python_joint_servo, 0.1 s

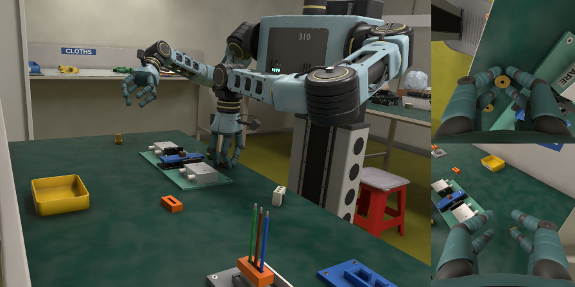R joints -39 44 49 131 92 -65 55, 405 -352 139, 65 47 -59, 59 -81 0, 25, tips 19 -21 131, 19 21 131, -19 21 131, -19 -21 131. L joints 71 13 -91 112 -109 92 117, 306 -37 16, -1 0 -100, 95 30 -1, 6, tips 19 12 131, 19 -10 131, -19 -10 131, -19 11 131. Torso joints 638. Base. Camera 934 649 319, -63 -73 -27, -77 64 6
right.servo_j([-0.687, 0.774, 0.855, 2.278, 1.609, -1.134, 0.961])
right.gripper.move(0.025)
right.move_thumb(0.019, -0.021, 0.131)
right.move_index(0.019, 0.021, 0.131)
right.move_middle(-0.019, 0.021, 0.131)
right.move_ring(-0.019, -0.021, 0.131)
left.servo_j([1.236, 0.221, -1.592, 1.954, -1.904, 1.606, 2.036])
left.gripper.move(0.006)
left.move_thumb(0.019, 0.012, 0.131)
left.move_index(0.019, -0.010, 0.131)
left.move_middle(-0.019, -0.010, 0.131)
left.move_ring(-0.019, 0.011, 0.131)
torso.move(0.638)
base.move(0.000, 0.000, 0.000)

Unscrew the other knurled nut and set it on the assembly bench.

left.gripper.move(0.014)
left.move_thumb(0.018, 0.014, 0.131)
left.move_index(0.019, -0.016, 0.131)
left.move_middle(-0.019, -0.016, 0.131)
left.move_ring(-0.019, 0.014, 0.131)
